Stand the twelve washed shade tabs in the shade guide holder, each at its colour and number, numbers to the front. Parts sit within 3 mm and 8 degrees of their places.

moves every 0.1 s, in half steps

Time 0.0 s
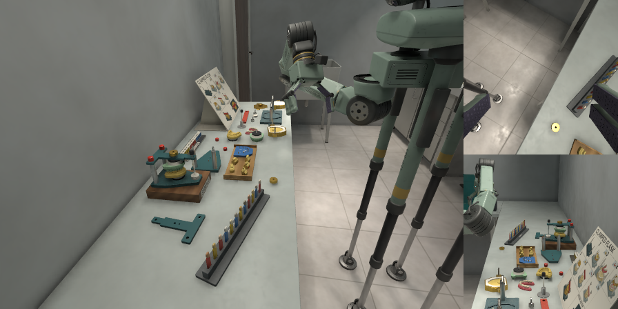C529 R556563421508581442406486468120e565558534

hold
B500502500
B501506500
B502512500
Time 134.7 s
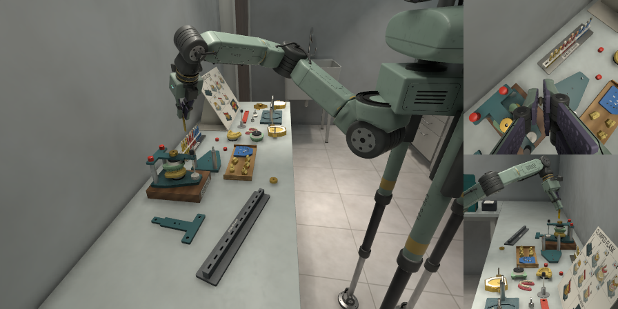C529 R455566447474585545586500550006e547532468

R441510611502582500500
R446526601502576500500
R453546591502568500500
R462566572504554500500
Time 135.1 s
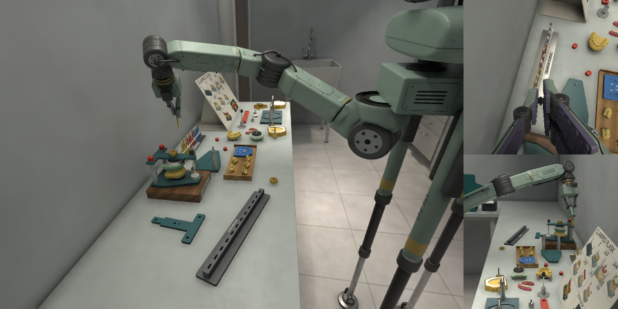C529 R444572468501585552600500499006e532537456

R471584556504542500500
R478598537502528500500
R487600521500514500500
R494588508500506500500
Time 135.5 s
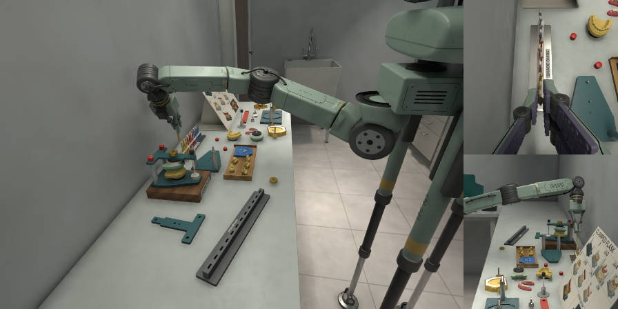C529 R440592475511585552598500480006e523549452

R498572502
R498548498
R500528498
R500512498
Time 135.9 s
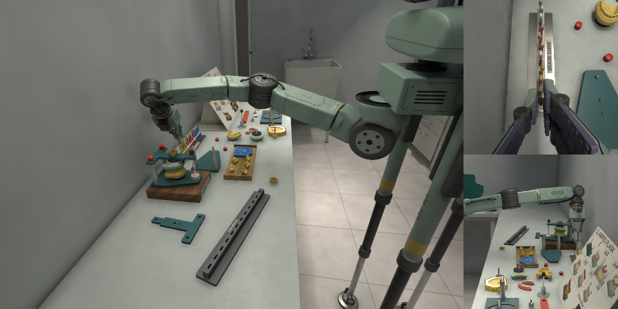C529 R440601475511585552598500480006e523554454

R500504500
hold
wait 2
R500504500
R500510498
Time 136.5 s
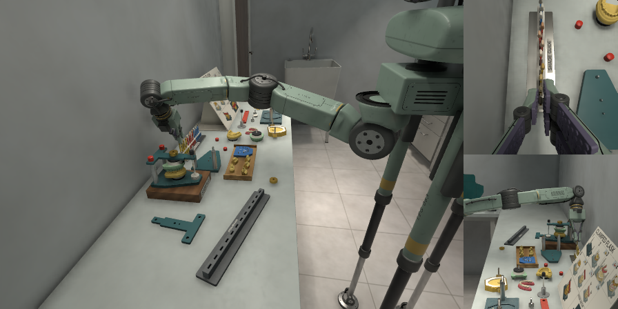C529 R440601475511585552598500480006e523554455

R500512500
R502512500
R502510500
R500512500
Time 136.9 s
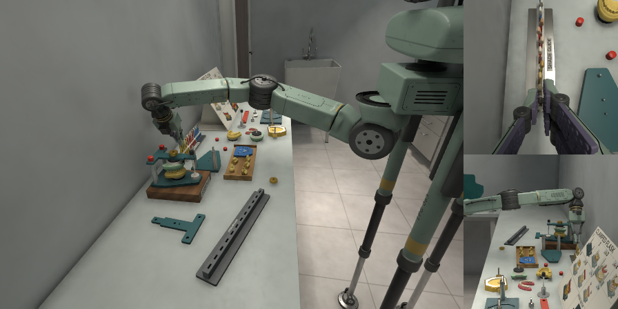C529 R440604475511585552598500480006e523555455

R500512500
R500512500
R500510500
R500512500
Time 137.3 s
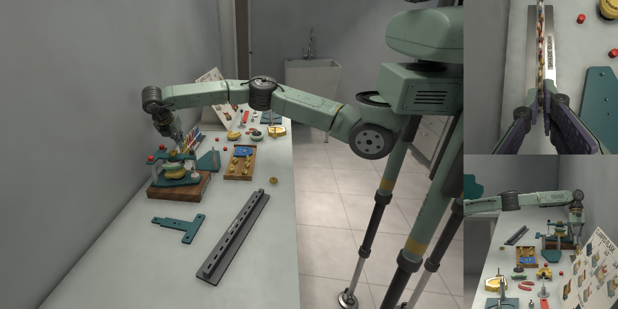C529 R440606475511585552598500480006e523556456

R500512500
R500510500
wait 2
R500500500
hold
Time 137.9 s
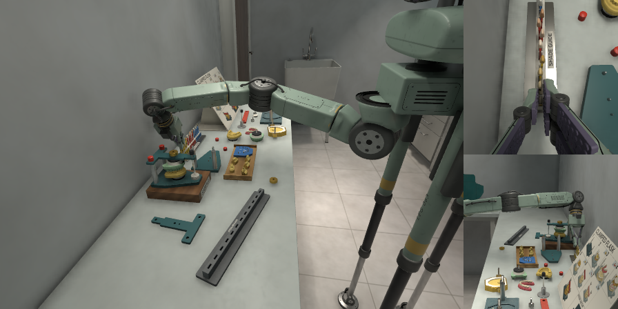C529 R440608475511585552598500480006e523557456

R500500500500500500514
hold
hold
hold
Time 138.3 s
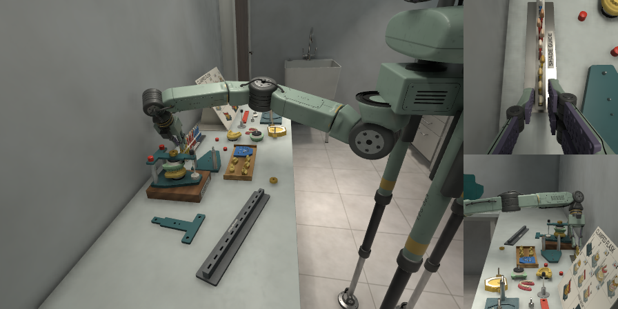C529 R440608475511585552598500480021e523557456

hold
hold
R500498500
R500488500
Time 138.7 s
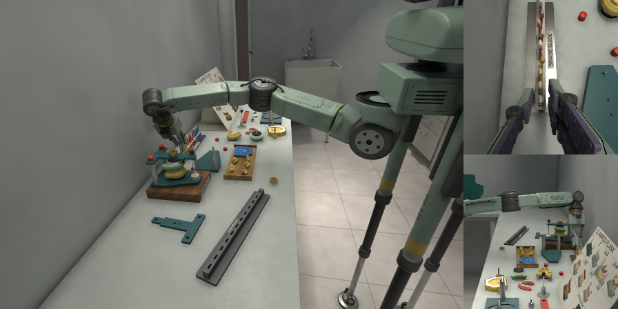C529 R440608475511585552598500480020e523557456

R500472498
R500444494
R503422488500500500540
R505412478500500500540
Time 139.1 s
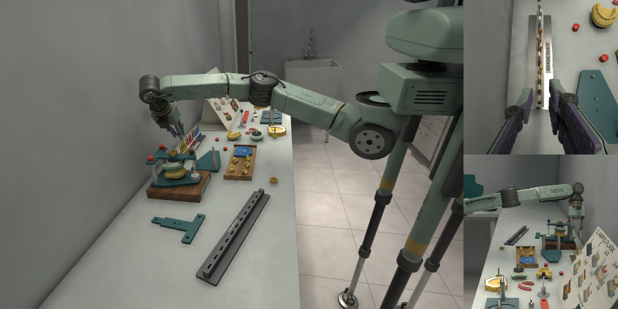C529 R441595473511585552598500480025e523552454

R510416471500500500540
R512438459500500500540
R513464455500500500534
R513484457
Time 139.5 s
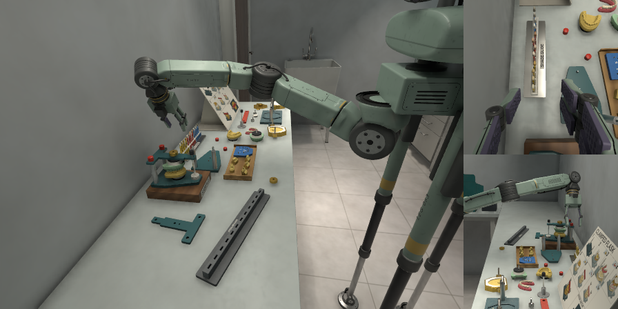C529 R443583464510585552598500480058e524545451

R510496465
R507500476
R505502484
hold
